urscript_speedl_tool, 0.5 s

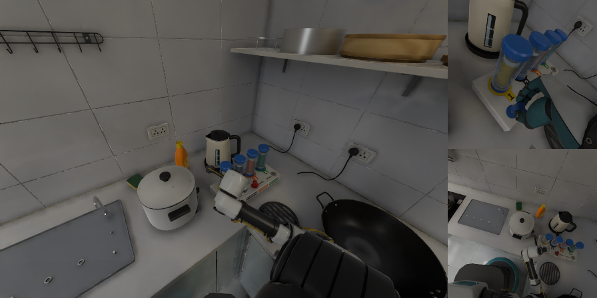R 50 561 455, -15 98 8, 50 0 87, 14, tips 14 31 124, 24 60 125, 6 60 126, -10 43 55, -22 42 51. Base. Head -45 34. Camera 1466, 1 58 81, 100 -2 0

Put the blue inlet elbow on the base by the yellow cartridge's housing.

speedl(in_tool([0.002, 0.000, 0.005, 0.00, 0.00, 0.00]), a=5)
rq_move(254)
set_thumb([0.000, 0.000, 0.000])
set_index([0.000, 0.000, 0.000])
set_middle([0.000, 0.000, 0.000])
set_ring([0.000, 0.000, 0.000])
set_little([0.000, 0.000, 0.000])
set_base([0.000, 0.000, 0.000])
set_head([0.00, 0.00])
